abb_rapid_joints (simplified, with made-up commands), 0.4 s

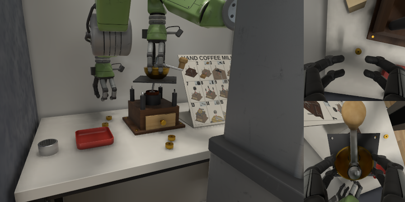R joints -26 -20 77 58 117 152 -8, 441 -24 220, 0 0 -100, -87 50 0, 79, tips 19 -48 147, 18 46 147, -18 46 147, -18 -48 147. L joints -6 27 2 71 136 125 151, 576 145 86, 0 0 -100, -99 -16 0, 43, tips 18 30 130, 18 -29 130, -18 -30 130, -18 30 131. Torso joints 833. Base. Camera -238 289 287, 89 -39 -25, -40 -92 0
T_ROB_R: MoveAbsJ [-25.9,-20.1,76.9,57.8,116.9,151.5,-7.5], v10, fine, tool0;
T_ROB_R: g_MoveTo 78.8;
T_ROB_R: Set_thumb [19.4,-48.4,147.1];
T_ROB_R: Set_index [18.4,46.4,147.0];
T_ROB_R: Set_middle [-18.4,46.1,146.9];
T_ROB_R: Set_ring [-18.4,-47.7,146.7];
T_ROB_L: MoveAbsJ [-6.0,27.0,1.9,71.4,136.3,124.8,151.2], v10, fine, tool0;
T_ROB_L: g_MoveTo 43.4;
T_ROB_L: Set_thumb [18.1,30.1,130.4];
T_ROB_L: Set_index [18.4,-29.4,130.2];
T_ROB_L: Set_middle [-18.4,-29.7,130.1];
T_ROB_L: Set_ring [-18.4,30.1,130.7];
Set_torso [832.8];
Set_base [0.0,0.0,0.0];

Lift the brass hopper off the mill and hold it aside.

T_ROB_R: MoveAbsJ [-26.4,-24.0,81.9,56.5,115.8,152.5,7.4], v50, fine, tool0;
T_ROB_R: g_MoveTo 63.8;
T_ROB_R: Set_thumb [18.9,-30.0,145.5];
T_ROB_R: Set_index [18.4,15.2,142.1];
T_ROB_R: Set_middle [-18.4,13.9,140.9];
T_ROB_R: Set_ring [-18.4,-13.0,140.8];
T_ROB_L: MoveAbsJ [-6.0,27.3,1.2,71.7,136.4,124.6,151.4], v10, fine, tool0;
T_ROB_L: g_MoveTo 43.5;
T_ROB_L: Set_thumb [18.1,29.5,129.8];
T_ROB_L: Set_index [18.4,-29.6,130.3];
T_ROB_L: Set_middle [-18.4,-29.9,130.2];
T_ROB_L: Set_ring [-18.4,29.9,130.2];
Set_torso [833.6];
